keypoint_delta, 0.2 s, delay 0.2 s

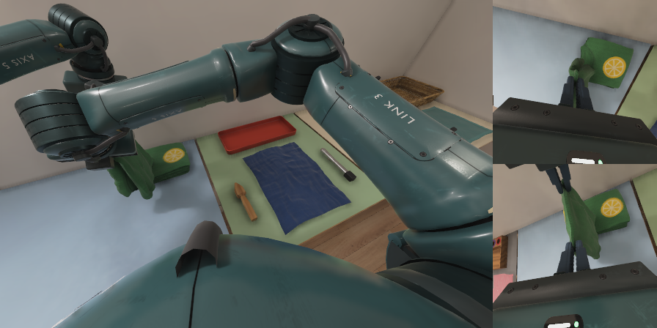R -309 262 270, -48 71 51, 86 27 43, 7. L -371 259 395, -31 95 5, 86 26 43, 7. Base. Head -12 48. Camera 508, 0 74 67, 100 0 0

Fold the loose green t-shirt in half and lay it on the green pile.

R510498466509508499502505495 L503499478514504475522507479 B500500500
